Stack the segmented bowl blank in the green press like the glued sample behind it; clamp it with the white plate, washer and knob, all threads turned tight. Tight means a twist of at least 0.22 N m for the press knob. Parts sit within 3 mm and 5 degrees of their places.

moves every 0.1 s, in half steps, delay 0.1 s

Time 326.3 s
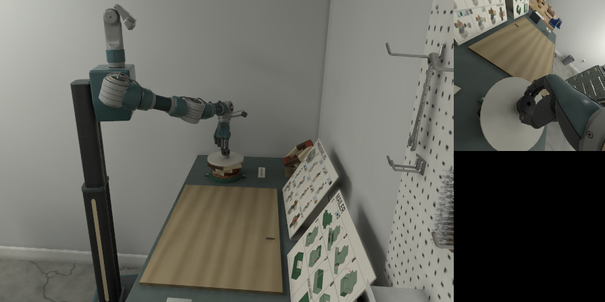C520 R500661685500600500487500401037t515517624i524569626m506570625r490543556l478541551e463597641

R499500506501444502500t500499500i501500500m500501500e520492468
R500500504501412502500t499499500i501501500
R500500504498396501500t499498500i500501500m500501500
R498500504498392501500t499497500i499502500m500501500e531492429
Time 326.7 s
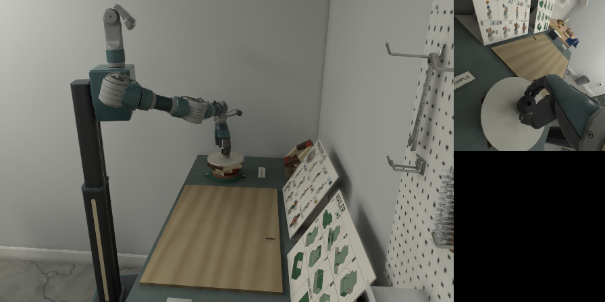C520 R501661685501600500525500403040t515516624i525571626m506572625r490543556l478541551e467596634

R495498503498394501500t500495500i500504500m500504500e524510417
R494498501500396500500t500495500i500509499m500508499r500499502l500499504e521510412
R497498502500396500500t500498500r500498506l500499503e519502408
R498498501500394500500t500501500m500504500r500498504l501498504
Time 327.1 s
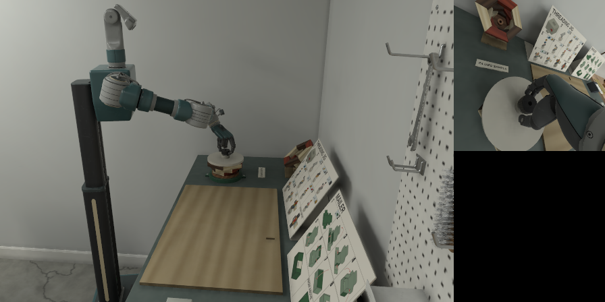C520 R501661686500600500587500450050t515512624i524576626m506577625r490543556l478541552e473596617

R498500501500394500500r500498506l501499504
R497500502499396498500i499500500r500499505l501499504e513462419
R497498502500396500500m500499500l500500503
R495498503500398500500e507456444
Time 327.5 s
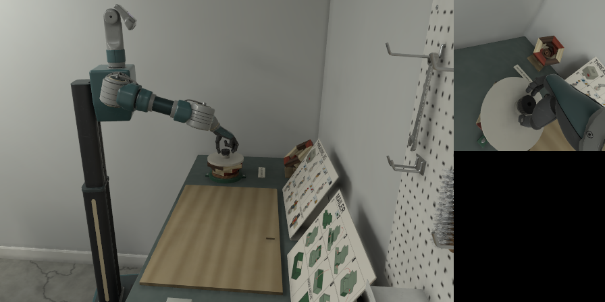C520 R501661686500600499596500527053t515513624i524581625m506581625r490540563l479539558e476591598

R497500502500408500500r500500501l500500501
R498500501498418501500
R499500503499428503500
R499498503501440502500
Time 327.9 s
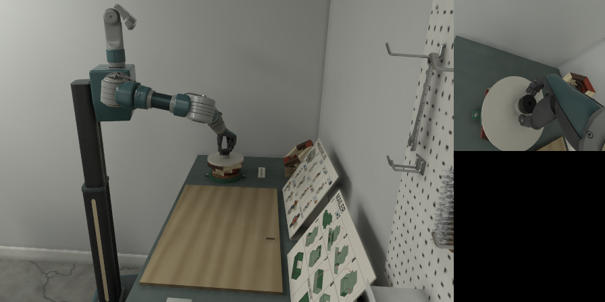C520 R500661686501600498555501583053t515513624i523581625m506580625r490540565l479539559e478581590

R501498502502450499500
R501498502500452500500
R499498503500450500500e493552497
R495500503500442500500e485586495
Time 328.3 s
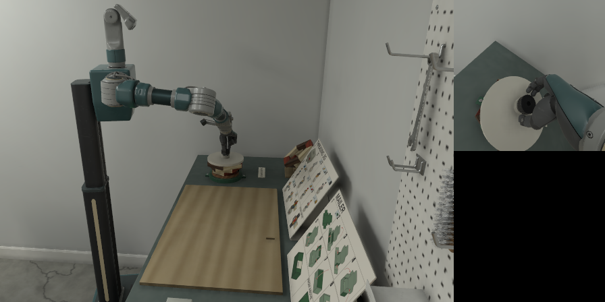C520 R500661686500600499517501599053t515513624i523581625m506580625r490540566l479539559e478576591

R496500500500434500500e480596510
R496500500500432500500e481582530
R496500500500456500500
hold
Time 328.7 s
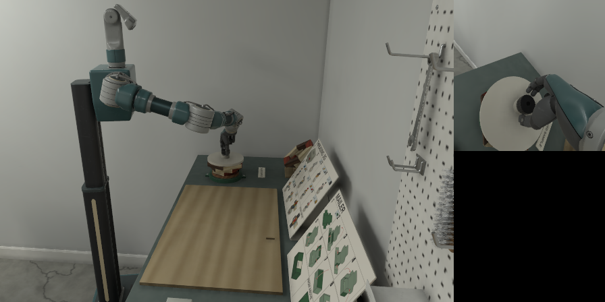C520 R500661686500600500471500596053t515513624i523581625m506580625r490540566l479539559e475594593

hold
hold
hold
hold
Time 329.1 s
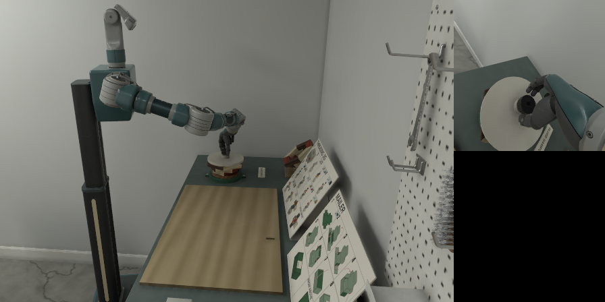C520 R500661686499600500465500594053t515513624i523581625m506580625r490540566l479539559e475595594

R498500501
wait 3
Rt500505500i500495500m500495500
hold
Rt500505500i500495500m500495500
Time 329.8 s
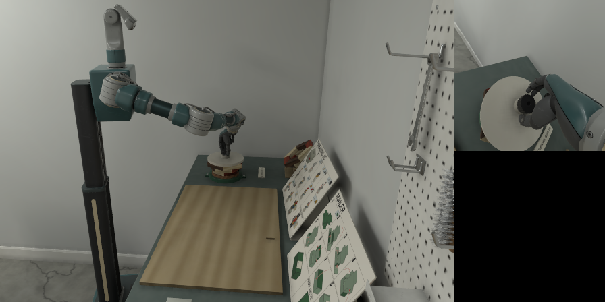C520 R500661686500600500465500594051t515514624i523579625m506579625r490540566l479539559e475595594

Rt500504500i500496500m500495500
Rt500499500i500496500m500495500
Ri500496500m500495500
Ri500496500m501500500
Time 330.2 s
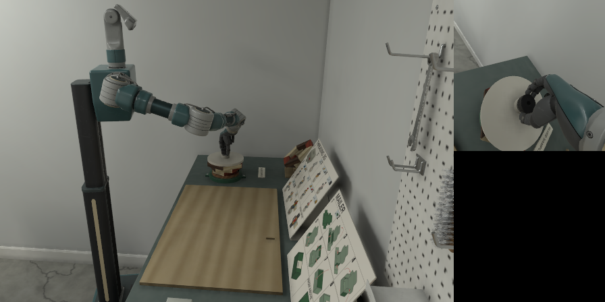C520 R500661686500600500465500594041t515517625i523573625m506573625r490540566l479539559e475595594

Ri500496500m500501500
Rt501506499i500499500m500497499
Rt501517498i499494499m500492498r500500498l500500498
Rt502521496i499491498m500490497r500500497l501500497
hold
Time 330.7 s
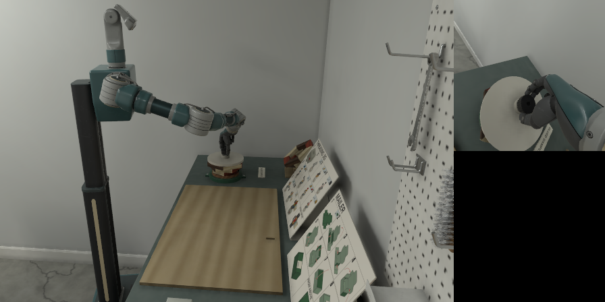C520 R500661686500600500465500594039t515517624i523571625m506571625r490540565l479539559e475595594

R497500502499516498500t501520496i499489497m499489497r500500497l501501497
R498500501499546498500t501519496r500500497
R498498501500568500500l500500498
R498498501503572501500t502521496i499489498m500489497r500500497l500500498e499490468
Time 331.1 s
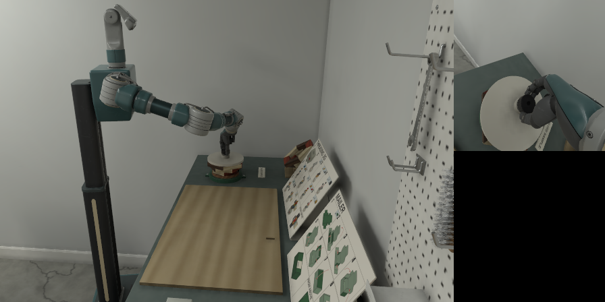C520 R500661686500600499480501598037t514518624i524570625m506570625r491540561l479540555e475594591

R498500501502570499500t503524495i499488497m500487496l500500498
R498500501500568500500t503525494i498487497r499501497l500501498
R497500502501570502500t503526493i498486496m500486495l500501498
R497500502501576502500t503527493m500485495
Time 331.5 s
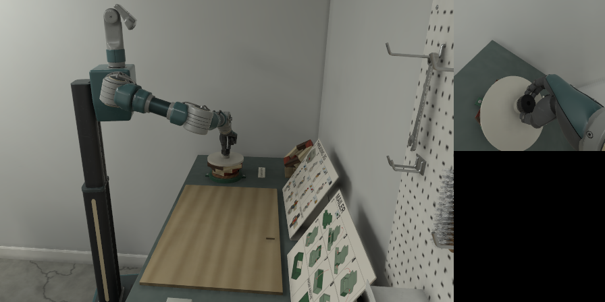C520 R500661685500600499531500595037t514519624i524570625m506570625r490540558l479540553e474592586

R499500503500582500500r500501499l500501499
R499500503500590500500t504527493i498486496
R499500503500598500500e489544554
R498500501500602500500r500502499
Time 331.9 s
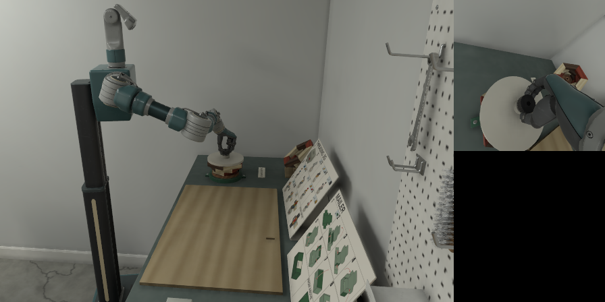C520 R500661685500600500580500560037t514519624i524570625m507570625r490542556l478541551e472601589

R498498501500602500500
R498500501500600500500e482530589
R498500501500600500500
R498500501498602501500e477516596
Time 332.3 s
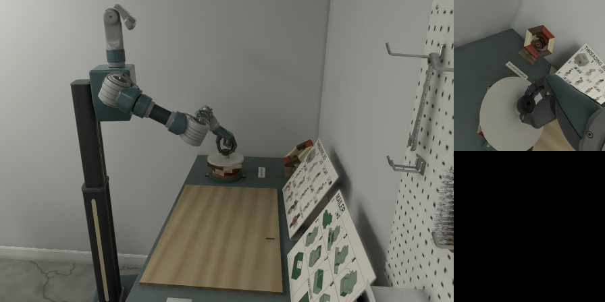C520 R501661685500600501599500490037t514518624i524570625m507570625r490543556l478541551e469609604

R496500500498602501500t505529492i498487497e488486595
R496502500498600501500e499456590
R496502500499600503500e500444587
R496502500499602503500e494444586
